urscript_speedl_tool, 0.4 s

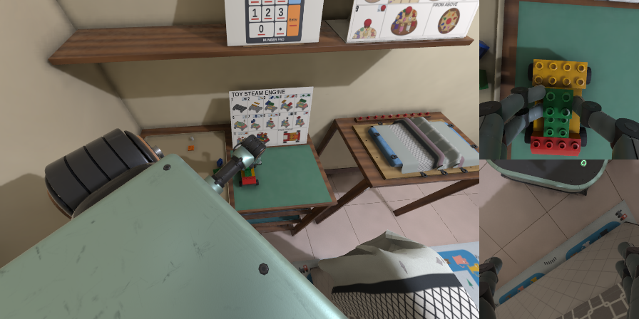R 275 998 -262, 0 100 0, 48 0 87, 126, tips 0 -75 146, 12 74 147, -12 74 147. L 39 718 450, -4 96 27, 99 1 11, 25, tips 0 20 144, 12 -22 146, -12 -22 146. Base. Head 44 56. Camera 1590, 0 83 56, 100 0 0

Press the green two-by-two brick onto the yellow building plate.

speedl(in_tool([0.000, 0.000, 0.000, 0.00, 0.00, 0.00]), a=5) # right
rq_move(0) # right
set_thumb([0.000, 0.000, 0.000]) # right
set_index([0.000, 0.000, 0.000]) # right
set_middle([0.000, 0.000, 0.000]) # right
speedl(in_tool([-0.004, 0.000, 0.009, 0.00, 0.00, 0.00]), a=5) # left
rq_move(235) # left
set_thumb([0.000, 0.000, 0.000]) # left
set_index([0.000, 0.000, 0.000]) # left
set_middle([0.000, 0.000, 0.000]) # left
set_base([0.000, 0.000, 0.000])
set_head([0.00, 0.00])
